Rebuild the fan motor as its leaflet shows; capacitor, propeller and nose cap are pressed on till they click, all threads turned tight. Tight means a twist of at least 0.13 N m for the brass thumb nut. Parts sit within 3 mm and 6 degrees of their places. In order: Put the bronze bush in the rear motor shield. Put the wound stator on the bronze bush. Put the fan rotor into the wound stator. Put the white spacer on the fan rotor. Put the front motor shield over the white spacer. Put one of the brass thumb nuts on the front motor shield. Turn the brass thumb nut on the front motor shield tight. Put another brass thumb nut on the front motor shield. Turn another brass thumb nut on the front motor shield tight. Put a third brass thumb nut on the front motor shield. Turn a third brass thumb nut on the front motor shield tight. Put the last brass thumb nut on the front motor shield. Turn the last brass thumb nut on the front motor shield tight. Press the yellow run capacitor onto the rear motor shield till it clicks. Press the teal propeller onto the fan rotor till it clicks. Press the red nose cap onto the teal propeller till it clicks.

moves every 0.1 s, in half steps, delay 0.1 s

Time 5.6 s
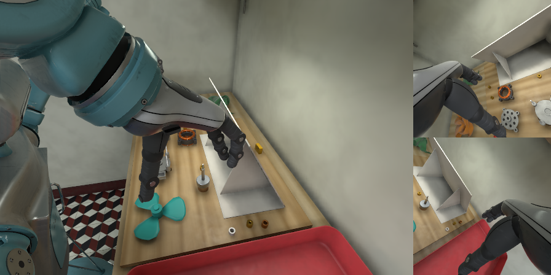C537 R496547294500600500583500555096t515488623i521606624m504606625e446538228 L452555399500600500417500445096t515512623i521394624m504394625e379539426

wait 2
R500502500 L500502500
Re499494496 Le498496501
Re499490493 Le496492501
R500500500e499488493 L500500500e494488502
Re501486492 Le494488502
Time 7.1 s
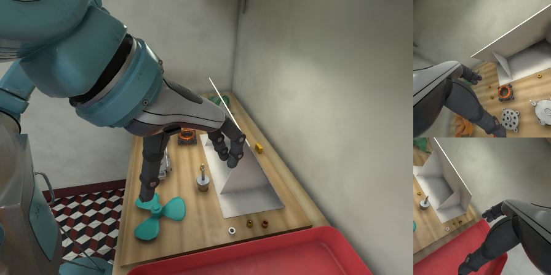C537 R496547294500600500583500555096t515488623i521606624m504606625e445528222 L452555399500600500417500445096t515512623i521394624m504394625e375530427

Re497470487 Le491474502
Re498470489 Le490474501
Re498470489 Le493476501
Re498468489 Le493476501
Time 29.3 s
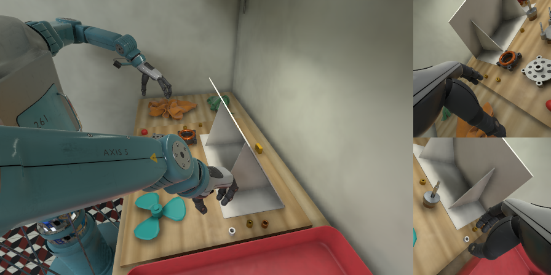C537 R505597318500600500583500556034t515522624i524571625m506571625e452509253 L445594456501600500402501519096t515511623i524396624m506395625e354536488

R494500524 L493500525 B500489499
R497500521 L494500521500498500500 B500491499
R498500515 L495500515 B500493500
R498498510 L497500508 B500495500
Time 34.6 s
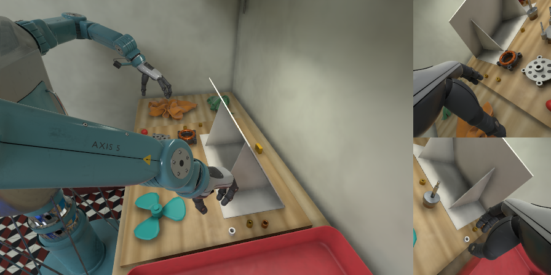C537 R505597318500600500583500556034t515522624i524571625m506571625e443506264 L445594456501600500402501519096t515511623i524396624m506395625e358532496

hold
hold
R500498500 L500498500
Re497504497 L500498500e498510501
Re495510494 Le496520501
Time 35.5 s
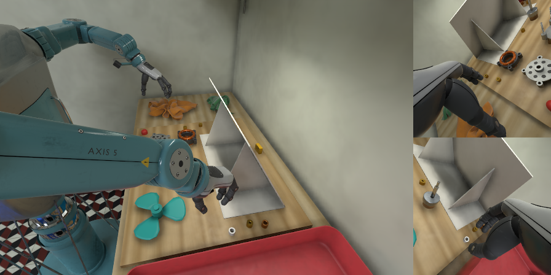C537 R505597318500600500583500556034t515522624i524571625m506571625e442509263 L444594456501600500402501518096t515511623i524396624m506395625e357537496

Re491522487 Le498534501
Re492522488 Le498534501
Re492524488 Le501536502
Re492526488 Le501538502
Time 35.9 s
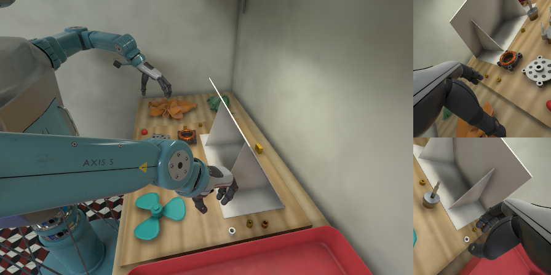C537 R505597318500600500583500556034t515522624i524571625m506571625e440514260 L445594456501600500402501519096t515511623i524396624m506395625e357545497

Re491530487 Le504538502
R500500500e492530488 L500500500e504538502
Re492532488 Le507538502
R500502500e494532490 Le508540503
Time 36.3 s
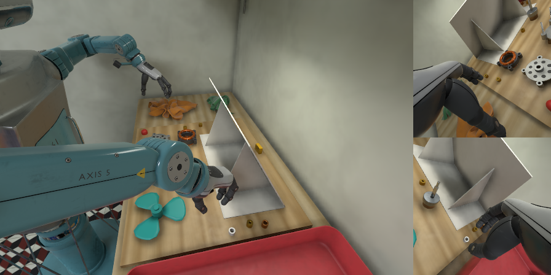C537 R505597318500600500583500556034t515522624i524571625m506571625e438520257 L444594456501600500402501518096t515511623i524396624m506395625e357553497

Re495530491 Le510536502
R500502500e496524493 L500502500e507526502
Re499514496 Le504514502
hold
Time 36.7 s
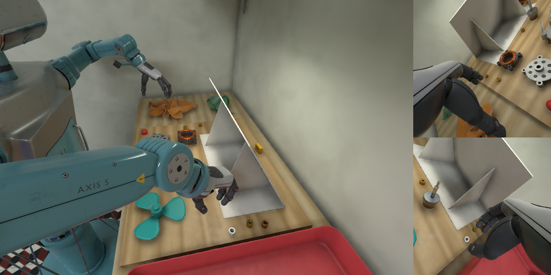C537 R505597318500600500583500556034t515522624i524571625m506571625e437526255 L445594456501600500402501519096t515511623i524396624m506395625e359560497

hold
hold
hold
hold
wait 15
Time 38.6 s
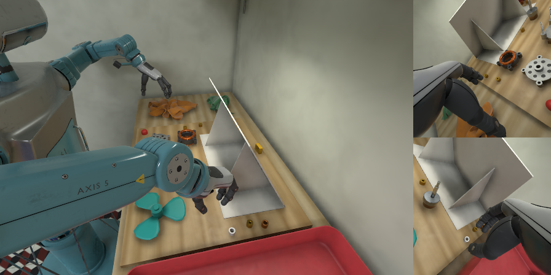C537 R505597318500600500583500556034t515522624i524571625m506571625e437526255 L444594456501600500402501519096t515511623i524396624m506395625e359561497

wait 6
R500474500
R500444500
R504422502
R515418502
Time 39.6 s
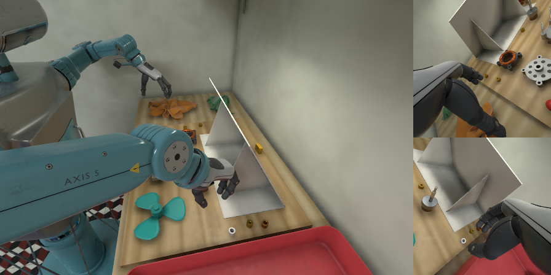C537 R505590318500600500583500556034t515522624i524571625m506571625e436525255 L444594456501600500402501519096t515511623i524396624m506395625e359561497

R550436509
R585460516
R603480521
R606490521
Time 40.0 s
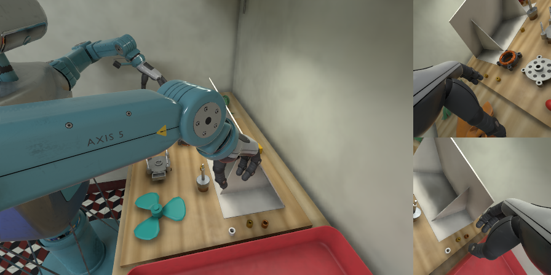C537 R518577320500600500583500556034t515522624i524571625m506571625e440523261 L444594456501600500402501518096t515511623i524396624m506395625e359561497

R601508521
R588528519e565552560
R564550513e545550540
R539566506e532540525
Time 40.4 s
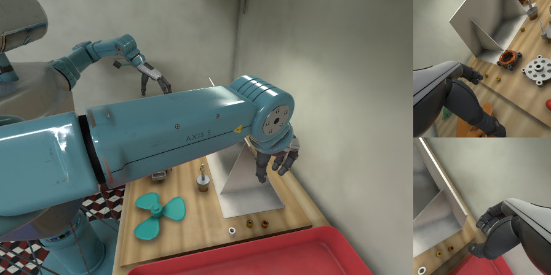C537 R538580325499600500582501557034t515522624i524571625m506571625e455530275 L444594456501600500402501518096t515511623i524396624m506395625e359561497

R520570501e517532507
R507572499
R502570499
R500568500
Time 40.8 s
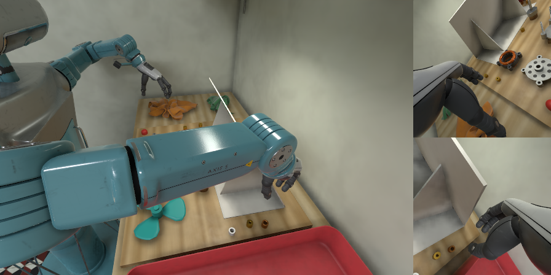C537 R542595325500600500583500556034t515522624i524571625m506571625e459538278 L444594456501600500402501519096t515511623i524396624m506395625e359561497

R500568500
R500568500
R500562500
R499552498
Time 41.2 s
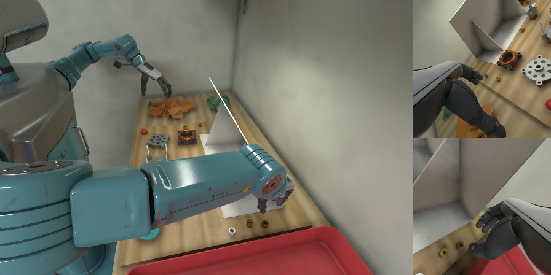C537 R542610325500600500583500556034t515522624i524571625m506571625e461544278 L444594456501600500402501519096t515511623i524396624m506395625e359561497

R500530500
R500510500
hold
hold
hold
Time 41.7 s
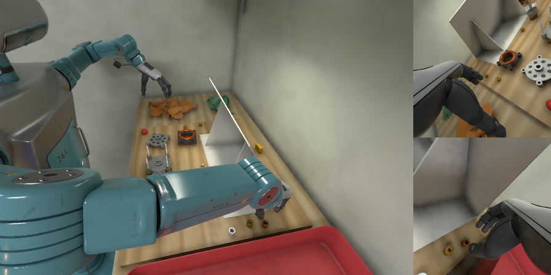C537 R542615325500600500583500556034t515522624i524571625m506571625e462547278 L444594456501600500402501519096t515511623i524396624m506395625e359561497

hold
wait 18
R500518500
R497536500
R497542500
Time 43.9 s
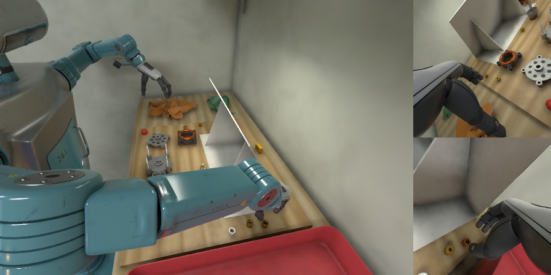C537 R542618325500600500583500556034t515522624i524571625m506571625e462547278 L444594456501600500402501519096t515511623i524396624m506395625e359561497

R500540500
R500538500
R500532500
R500518500
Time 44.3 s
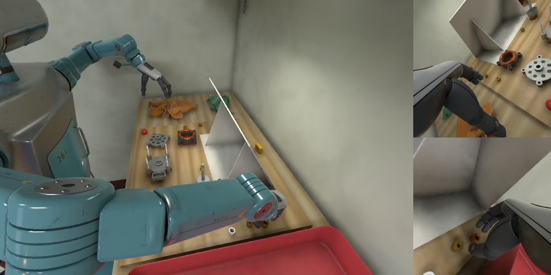C537 R541626325500600500583500556034t515522624i524571625m506571625e463552279 L444594456501600500402501519096t515511623i524396624m506395625e359561497

hold
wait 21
Rt500502500i500498500m500498500
Rt500504500i500496500m500496500
Ri500496500
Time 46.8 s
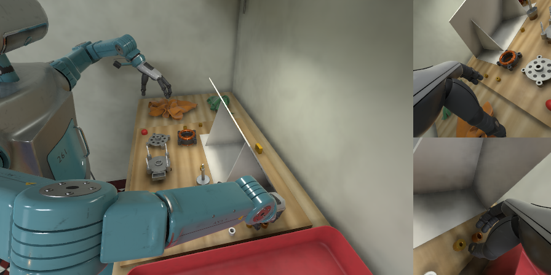C537 R541628325500600500583500556033t515523624i524570625m506571625e463553279 L444594456501600500402501519096t515511623i524396624m506395625e359561497

Rt500504500i500496500m500496500
Rt500503500i500496500m500496500
Rt500503500i500496500m500496500
Rt500503500i500496500m500496500
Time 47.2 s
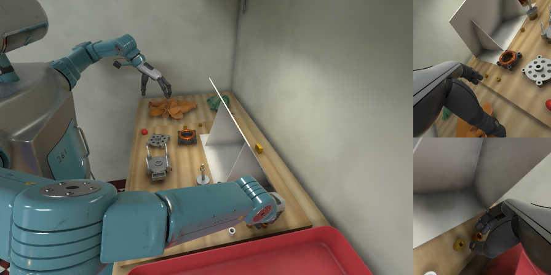C537 R541628325500600500583500556023t515527624i524565625m506565625e463553279 L444594456501600500402501519096t515511623i524396624m506395625e359561497

Rt500503500i500496500m500496500
Rt500503500i500496500m500496500
Rt500503500i500495500m500496500
Rt500503500i500495500m500496500
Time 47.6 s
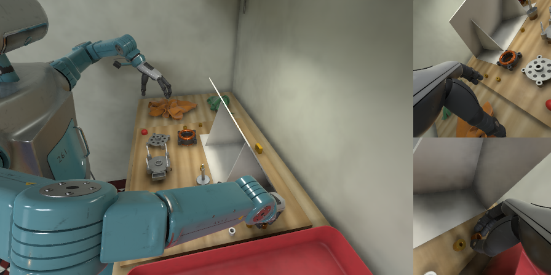C537 R541628325500600500583500556015t516531624i524560625m506561625e463553279 L444594456501600500402501519096t515511623i524396624m506395625e359561497

Rt499504500i500495500m501500500
Rt499499500i500495500
Ri500495500m500501500
Rt500504499i500499499m500497499
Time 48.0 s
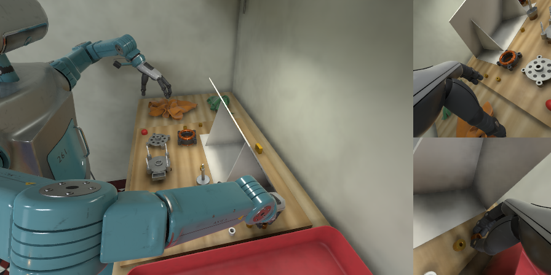C537 R541627325500600500583500556012t515531625i524555626m507561625e463553279 L444594456501600500402501519096t515511623i524396624m506395625e359561497

Rt501512497i499498498m499495498
Rt502516495i498496497m499493497
Rt501513496i499495498
R500496500m500492497
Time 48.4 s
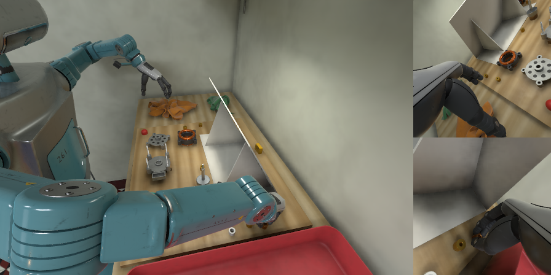C537 R541628325500600500583500556007t516535624i523553624m506560625e463553279 L444594456501600500402501519096t515511623i524396624m506395625e359561497

R500478500
R500458500
R500444500t499511497m500491496
R500438500
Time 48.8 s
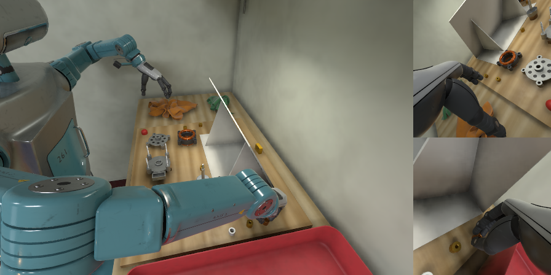C537 R541622325500600500583500556007t516535624i524552624m506560625e463551278 L444594456501600500402501519096t515511623i524396624m506395625e359561497

R500436500t499512496m499490496
R500436500t500513496
R500436500
R500436500
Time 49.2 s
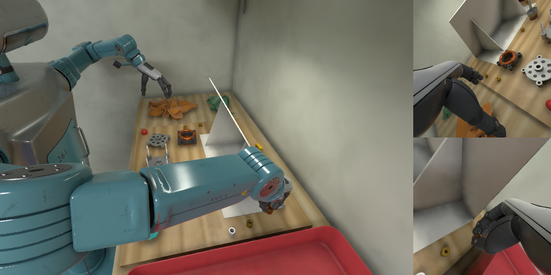C537 R541608325500600500583500556007t516535624i524552624m506560626e461544277 L444594456501600500402501519096t515511623i524396624m506395625e359561497

R500436500
R500436500
R494434500
R485434498
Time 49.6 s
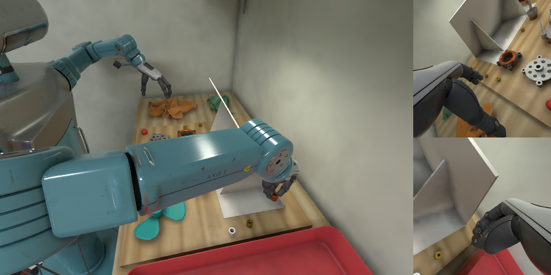C537 R541594325500600500583500556006t516535624i524552624m506560626e459539277 L444594456501600500402501519096t515511623i524396624m506395625e359561497

R461444492498500501500t499512496m500489495
R438456487
R419478483
R408500480
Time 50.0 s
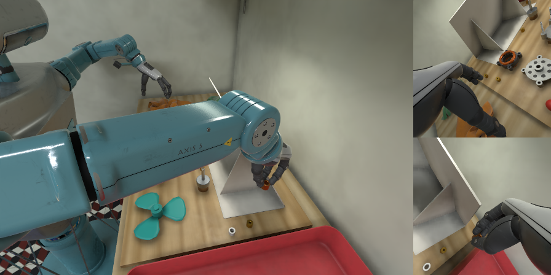C537 R531583323500600500583500556006t515535624i524552624m506560626e453531272 L444594456501600500402501519096t515511623i524396624m506395625e359561497

R402516479e438480435
R404524481
R420540485
R443556489
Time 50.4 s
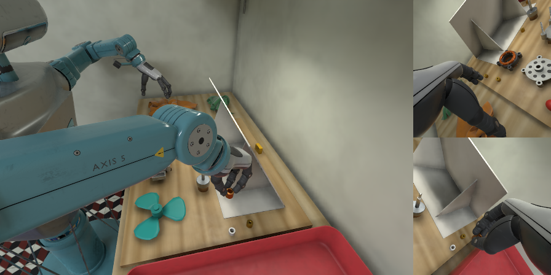C537 R511587319501600500583500556006t515535624i524552624m506560626e440527258 L444594456501600500402501519096t515511623i524396624m506395625e359561497

R471558494
R490548498
R497528500t498513496i499498500
hold
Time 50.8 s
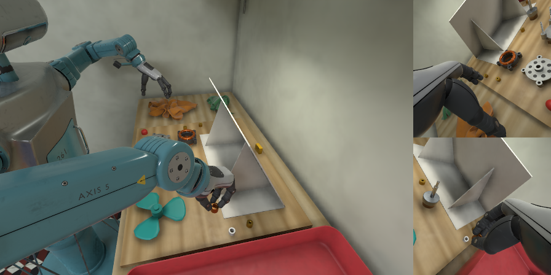C537 R505598318500600500583500556006t515535624i524552624m506560626e437529253 L444594456501600500402501518096t515511623i524396624m506395625e359561497

R500500500
Rt498510497i500499500
Rt498508497i500500499m500490495
hold
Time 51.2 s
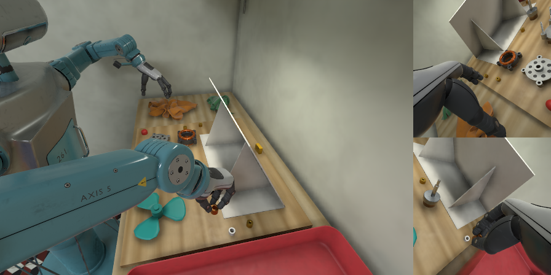C537 R505598318500600500583500556007t514534624i523552625m506560626e438530253 L444594456501600500402501519096t515511623i524396624m506395625e359561497

R500500500i500501500
Rt499510497m500491496
hold
R500502500 L500502500
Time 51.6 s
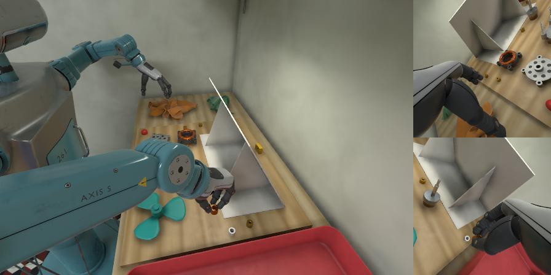C537 R505598318500600500583500556008t514533624i523553625m507560625e438530253 L444594456501600500402501519096t515511623i524396624m506395625e359561497

Re501492502 Le497490500
R500502500e504484505 Le496482498
Re504478507 Le496476498
Re505478509 Le496474498
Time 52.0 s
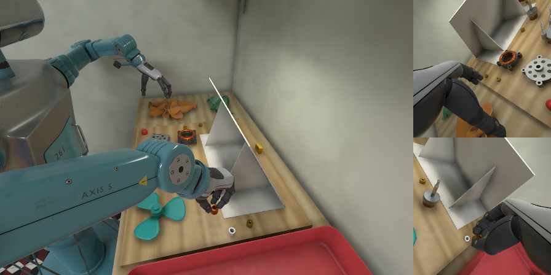C537 R505598318500600500583500556008t514533624i524553625m507560625e438528254 L444594456501600500402501519096t515511623i524396624m506395625e359559497

Re505474509 L503502500e496468498
Re506472510 Le496464498
Re508470512 Le495462497
Re508470512 Le496462498
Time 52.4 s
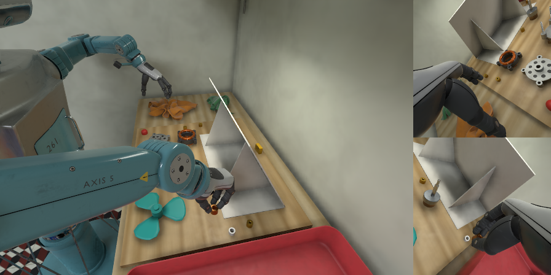C537 R505598318500600500583500556009t514533624i524553625m507560625e439522256 L445594456501600500402501519096t515511623i524396624m506395625e358553497

Re509470513 Le496462498
Re509472513 Le499460498
Re508472515 Le499460498
Re508474515 Le500462497
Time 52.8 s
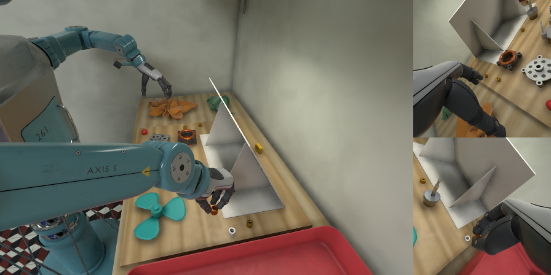C537 R505598318500600500583501556009t514533624i524553625m507560625e441516259 L445594456500600500402500519096t515511623i524396624m506395625e357544497

Re508478512 Le502466499
Rt500510497i500499500e506480510 L500498500e502470499
R500498500e504484507 Le502474499
Re502488506 Le502480499
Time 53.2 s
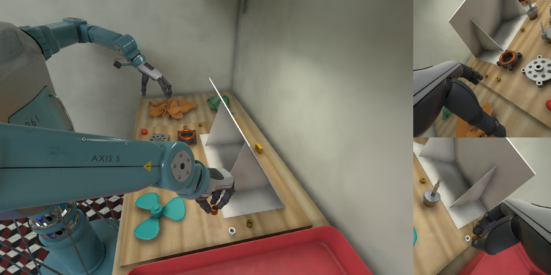C537 R505598318500600500583501556008t514533624i524553625m507560625e442511262 L445594456501600500402501519096t515511623i524396624m506395625e358537496

R500498500e501490504 L500498500e500486500
Re501494502 Le500492500
hold
hold
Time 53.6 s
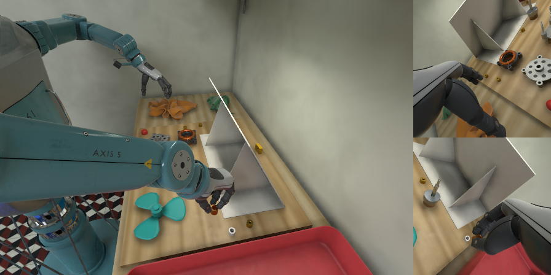C537 R505598318500600500583500556008t514533624i524553625m507560625e443509263 L445594456501600500402501519096t515511623i524396624m506395625e358533496

hold
hold
R500498500t501511497
hold
R492500512
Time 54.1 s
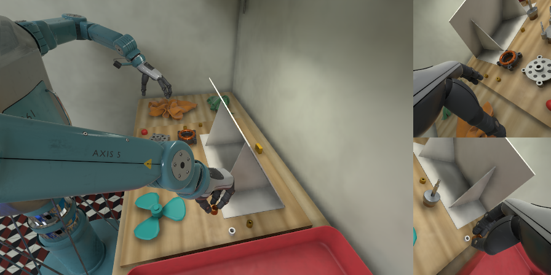C537 R505598318500600500583500556008t514533624i524553625m507560625e443509263 L445594456501600500402501519096t515511623i524396624m506395625e358533496

R475500532500504500500
R459502554500506500500
R447502570500508500500
R439502579502510499500t500512496m498490495
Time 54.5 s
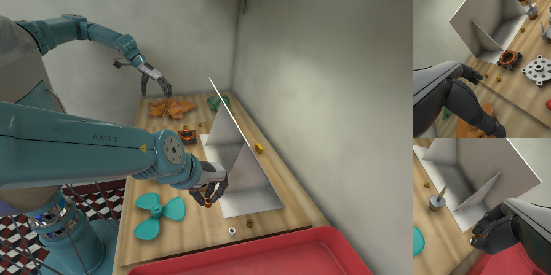C537 R501598324500600500584500554008t515534624i524553625m507560625e444509264 L445594456501600500402501519096t515511623i524396624m506395625e358533496

R438502584502510499500t500513496i499498499m498489495
R438502584500510500500t500515495i499497499
R438502584500510500500
R439502582500510500500
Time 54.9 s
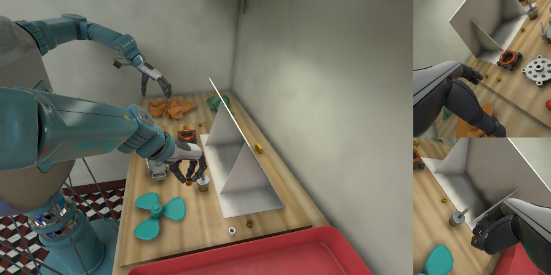C537 R487599341500600500588500548007t516534624i523553625m505559625e448512270 L445594456501600500402501519096t515511623i524396624m506395625e358533496

R444502573501508502500e526528551 Le500500500
R466502543e516532521
R489500512500502500500
R500498500
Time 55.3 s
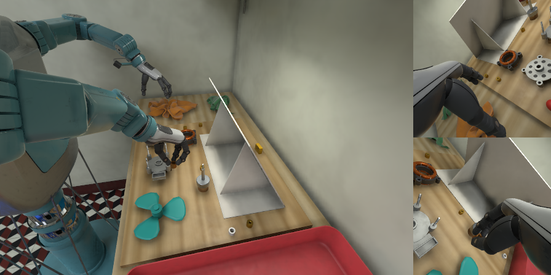C537 R476599356500600500590500543007t516535624i523552625m505560625e454517280 L445594457501600500402501519096t515511623i524396624m506395625e358533496

Rt498509498i500500499m501491496
hold
Rt498509497
hold
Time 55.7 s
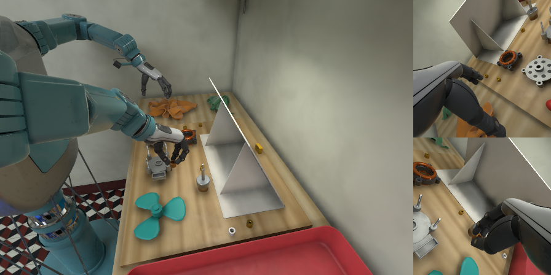C537 R476599356500600500590500543008t515534624i523553624m506560625e454517280 L445594456501600500402501519096t515511623i524396624m506395625e358533496

hold
hold
hold
hold
hold
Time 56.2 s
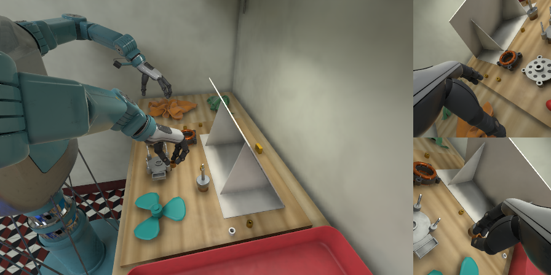C537 R476599356500600500590500543008t515533624i523553624m507560625e454517280 L445594456501600500402501519096t515511623i524396624m506395625e358533496

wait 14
R498498473
R498494443500502500500
R496490416e463486424
R494490399e448470413
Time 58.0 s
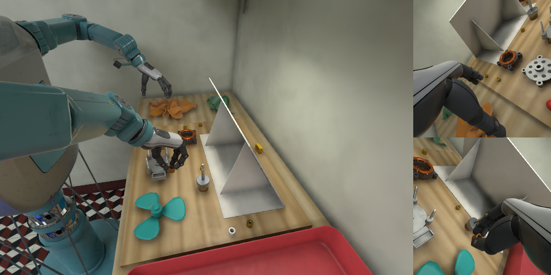C537 R476598345500600500591500542008t515533624i523553624m507560625e449516270 L445594456501600500402501519096t515511623i524396624m506395625e358533496

R496490392500502500500t498512496i500500501m499491496e438468414
R496490392t498513495i500499500m499490495e428480411
R496488392498502501500t499515495m499489495
R494490396500504503500t499515495i499498499
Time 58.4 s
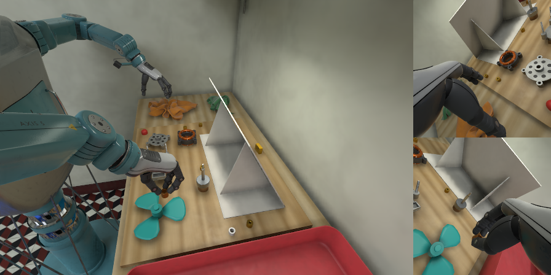C537 R475596325501600500591499541007t515534624i524553625m507560625e438512255 L445594456501600500402501519096t515511623i524396624m506395625e358533496

R494490415
R496494437
R499496469
hold
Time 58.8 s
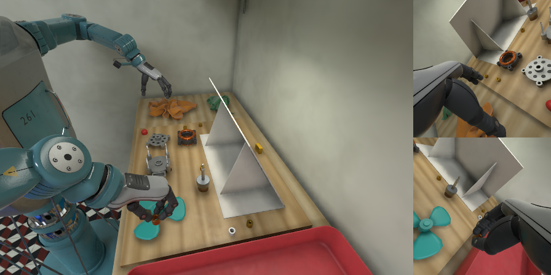C537 R474594308500600501592500540007t515534624i523553624m507560625e422516240 L445594456501600500402501519096t515511623i524396624m506395625e358533496

R500500500t499512496i500499500m499489495
Rt498510497i501500500m499491496
hold
R502500499
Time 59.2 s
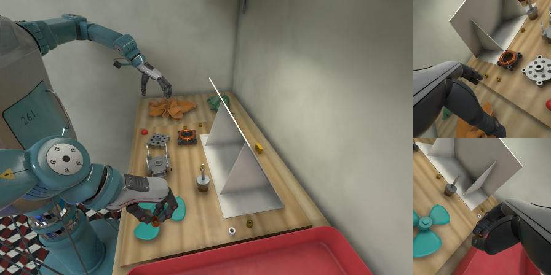C537 R474594308500600500592500540008t515534624i524553625m506560625e421516239 L445594456501600500402501519096t515511623i524396624m506395625e358533496

R502500496
R502500490500504500500t500508498i499498500m500494498
R501498480500508500500t500506499i499499500
R503496470500512500500t500506498i499500500
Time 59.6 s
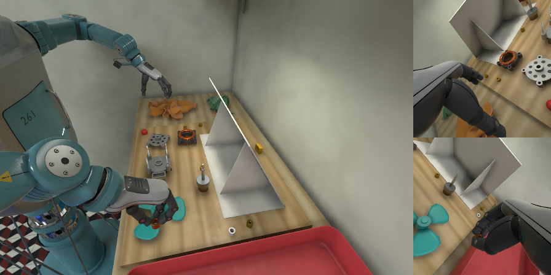C537 R475594306500600500593500537008t514534624i524552625m506560625e419517238 L445594456501600500402501519096t515511623i524396624m506395625e358533496

R505498464500514500500t500508498m500493497e472514480
R504500456499516498500t500510497i500499499m500492497e469516482
R502500453499518498500i500498499m500492496e463528479
R499502456500520500500t500510497e459544477
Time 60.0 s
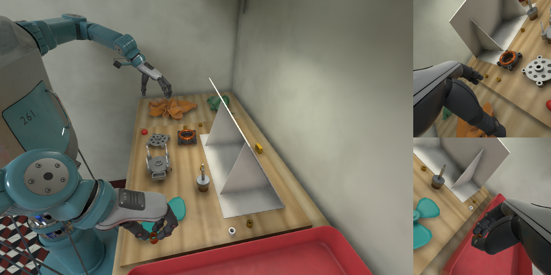C537 R475594297500600500597500526008t515534624i523552624m506560626e412522233 L445594456500600500402501519096t515511623i524396624m506395625e358534496

R496504459500522500500t500511496m500491496e462552480
R492510467500520500500t499510497
R492514478498518501500t499511497e469574492
R489518488498516501500t500512496i499497499m499490496e489538496
